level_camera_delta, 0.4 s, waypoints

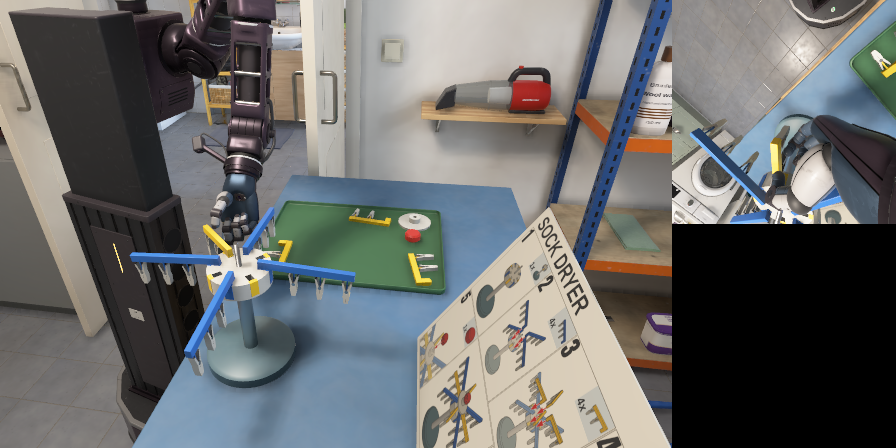R -192 378 593, -14 11 -98, -2 99 11, 12, tips 14 22 91, 14 57 91, 6 37 62, -8 34 55, -18 33 50. Base. Camera 556, -1 52 86, 100 1 0

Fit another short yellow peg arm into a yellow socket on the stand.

R520440530503503491501t500499500i500501500m500500500r500501499l501500499 B499499501
